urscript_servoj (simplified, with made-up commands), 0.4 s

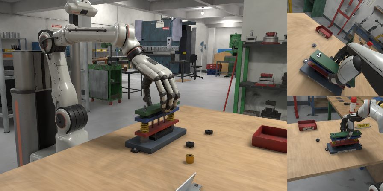R joints 5 -24 116 -8 58 -21, 503 14 994, 2 7 -100, 100 -1 2, 59, tips 22 26 176, 30 107 178, 6 107 178, -18 108 173, -39 110 155. Torso joints 296. Base. Camera 905 -801 1202, -49 85 -19, 86 50 1
servoj([0.0786, -0.4148, 2.0226, -0.1448, 1.0197, -0.3725])
rq_move(144)
set_thumb([0.022, 0.026, 0.176])
set_index([0.030, 0.107, 0.178])
set_middle([0.006, 0.107, 0.178])
set_ring([-0.018, 0.108, 0.173])
set_little([-0.039, 0.110, 0.155])
set_torso([0.296])
set_base([0.000, 0.000, 0.0000])

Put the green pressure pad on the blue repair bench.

servoj([0.0797, -0.4125, 2.0194, -0.1446, 1.0210, -0.3743])
rq_move(156)
set_thumb([0.022, 0.031, 0.177])
set_index([0.030, 0.102, 0.178])
set_middle([0.006, 0.103, 0.178])
set_ring([-0.018, 0.103, 0.173])
set_little([-0.039, 0.106, 0.155])
set_base([0.000, 0.000, 0.0004])
